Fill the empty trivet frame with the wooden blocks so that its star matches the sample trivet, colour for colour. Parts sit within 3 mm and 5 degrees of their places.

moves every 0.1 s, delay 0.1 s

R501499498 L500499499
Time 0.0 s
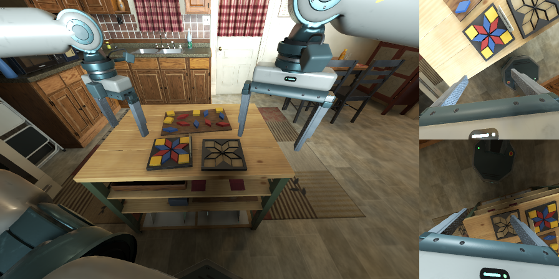C541 R535563323500600500408500540128e612511291 L429575351500600500592500461128e357511305 E523541

B501501503
B502505512
L500499499 B504510523
B506516534
B508520545
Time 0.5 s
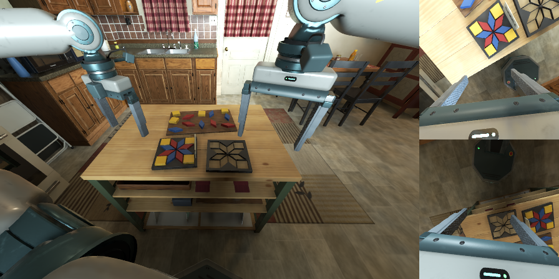C541 R535563323499600500408499540128e613511290 L428575351500600500592500461128e358512306 E523541

R498500500 B509525555
B510528563
B511531569
B512533575
B513534578
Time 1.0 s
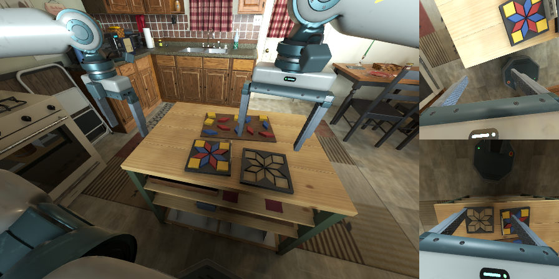C541 R535563323500600500408500540128e615511287 L429575351500600500592500461128e361512307 E523541

B513535579
B512535578
B511534576
B511532571
B511529565
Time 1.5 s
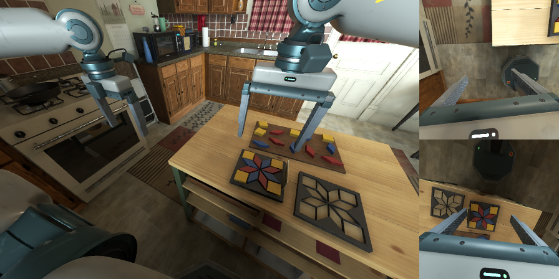C541 R535563323500600500408500540128e615511286 L429575350500600500592500461128e361512307 E523541

B510525558
B508521550
B507517539
B505512528
B503507516
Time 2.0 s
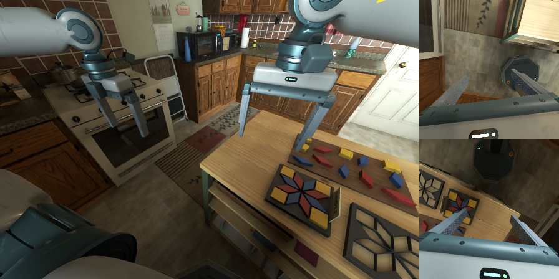C541 R535563323500600500408500540128e614511289 L429575350500600500592500461128e359511305 E523541

hold
hold
hold
hold
hold
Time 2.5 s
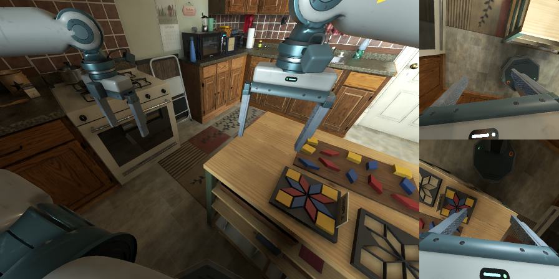C541 R535563323500600500408500540128e612511291 L429575351500600500592500461128e357511305 E523541

hold
hold
hold
E496500
E479500
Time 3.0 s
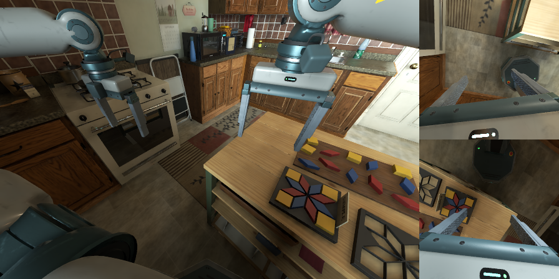C541 R535563323500600500408500540128e612511291 L429575351500600500592500461128e357511305 E523541

E452500
E420500
E390500
E365500
E349500
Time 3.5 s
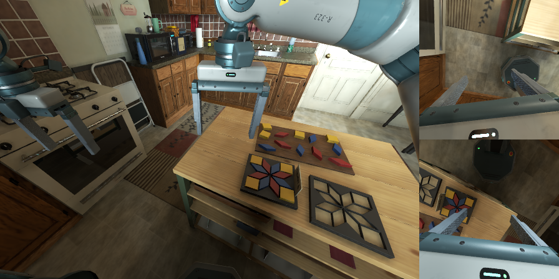C541 R501563330500600500400500505128e585511328 L392575320500600500600500495128e341511251 E503541

E342500
L501499499 E346500
E358500
E380500
E409500
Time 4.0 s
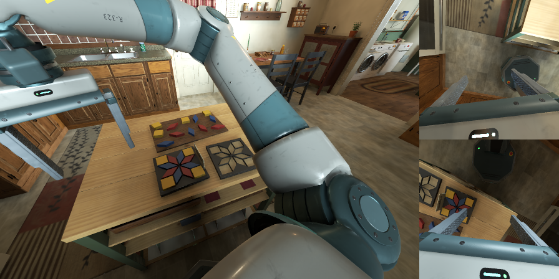C541 R430563303500600500427500431128e489511362 L362575216500600500572500569128e377512133 E456541

E444500
hold
hold
hold
hold
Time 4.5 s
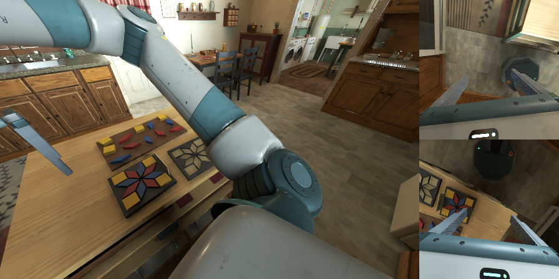C541 R414563284500600500447500415128e457511356 L371575183500600500552500585128e406512106 E442541

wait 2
R501500503500501500480
R500500507500503500460
R498501515500507500500
R497503523500511500477
R495506534500516500500
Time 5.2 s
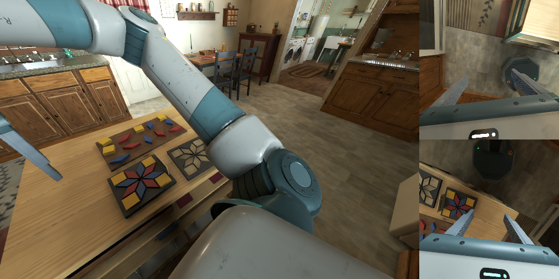C541 R414563286500600500444500417073e457511357 L371575183500600500552500585128e406512105 E441541

R494509542500520500480
R492513549500523501500
R491517552500525501500
R491522555500526500500e523515525
R491526556500526500500
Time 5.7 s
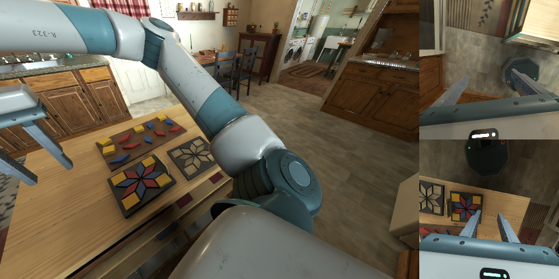C541 R410568303500600499423499437049e464515365 L371575183500600500552500585128e406512105 E441541

R491530556501526500500
R490533556501527501500
R490536556501527500500
R491538556500527500500
R491541556500526500500
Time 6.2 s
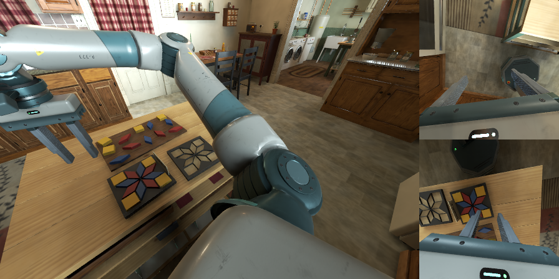C541 R406581325500600499405500468049e473523374 L371575183500600500552500585128e406512105 E441541

R491543556501526501500
R491544556501526501500
R491544556501527501500e512523512
R490543556501527501500
R490542557501527501500
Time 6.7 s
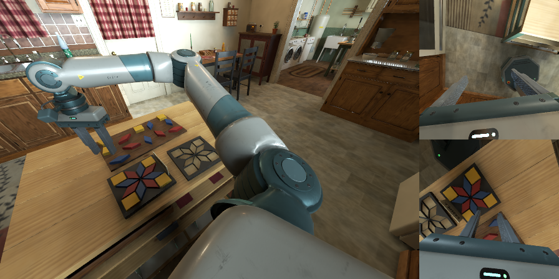C541 R402598347500600499400500504049e479534381 L371575182500600500552500585128e406512105 E441541

R490540556501526501500
R491538556500526500500
R491535556500526500500
R491532556501526500500
R490527554501526501500
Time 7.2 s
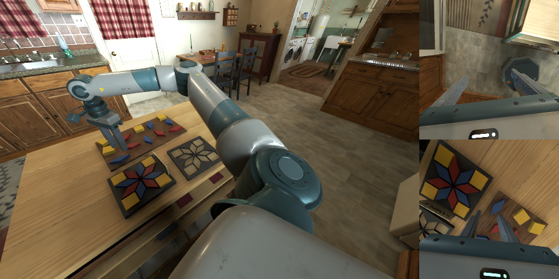C541 R397613369501600499408501539049e481542383 L371575182500600500552500585128e406512105 E441541

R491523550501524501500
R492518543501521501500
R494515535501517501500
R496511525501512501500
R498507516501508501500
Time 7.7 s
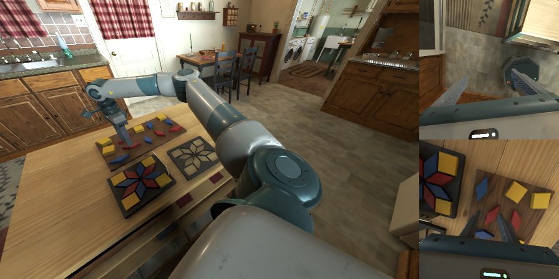C541 R394622387500600499424501565049e479548383 L371575182500600500552500585128e406512105 E441541

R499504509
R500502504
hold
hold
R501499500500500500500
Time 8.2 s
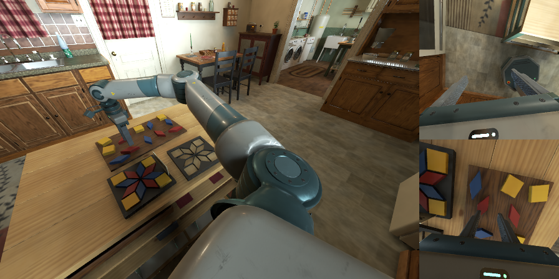C541 R393624390499600500427500568049e478550383 L371575182500600500552500585128e406512105 E441541

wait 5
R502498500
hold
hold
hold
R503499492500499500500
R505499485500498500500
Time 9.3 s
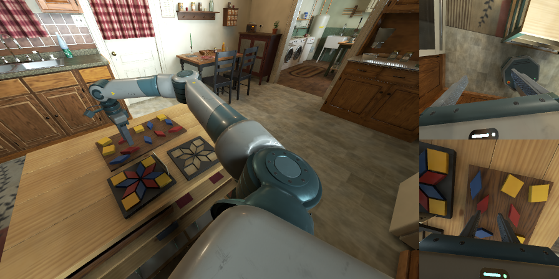C541 R393623390500600500427500568049e479550383 L371575182500600500552500585128e406512105 E441541

R507499480500497500500
R507499480500497500500
R505500485
R503500490
hold
